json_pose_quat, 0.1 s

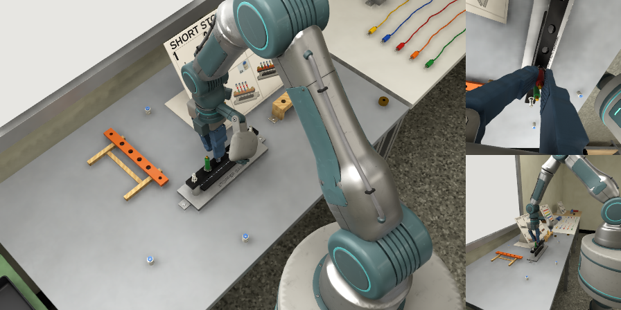R 500 -34 116, -12 -1 -99, -99 -10 12, 10. Camera -98 416 1187, 43 -36 -82, -64 -77 0
{"arm": {"position": [0.500, -0.034, 0.116], "rotation": [0.043, 0.740, -0.670, -0.041], "gripper": 0.010}}

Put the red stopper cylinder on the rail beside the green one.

{"arm": {"position": [0.502, -0.033, 0.116], "rotation": [0.039, 0.741, -0.670, -0.038], "gripper": 0.000}}
